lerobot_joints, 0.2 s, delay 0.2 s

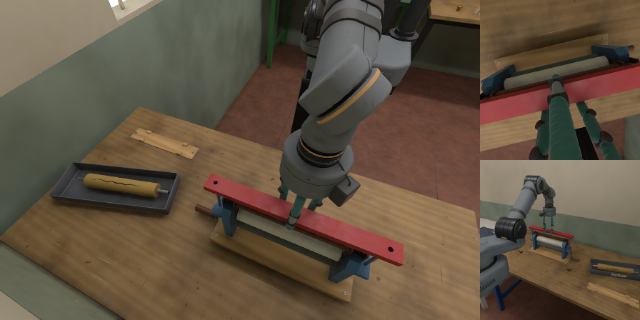R joints 24 -35 47 68 -22 77 -42, 657 18 235, 1 0 -100, 51 -86 1, 57. Torso joints 826. Base. Camera 892 7 690, -54 -27 -80, -41 91 -2
{"j1.pos": 24.5, "j2.pos": -35.0, "j3.pos": 46.6, "j4.pos": 67.9, "j5.pos": -22.0, "j6.pos": 77.0, "j7.pos": -41.6, "grip.pos": 44, "t1.pos": 825.9, "forward.pos": 0.0, "left.pos": 0.0, "turn_left.pos": 0.0}

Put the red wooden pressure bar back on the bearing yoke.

{"j1.pos": 27.0, "j2.pos": -38.3, "j3.pos": 48.8, "j4.pos": 67.6, "j5.pos": -21.1, "j6.pos": 74.6, "j7.pos": -40.0, "grip.pos": 37, "t1.pos": 825.5, "forward.pos": 0.0, "left.pos": -0.2, "turn_left.pos": 0.0}
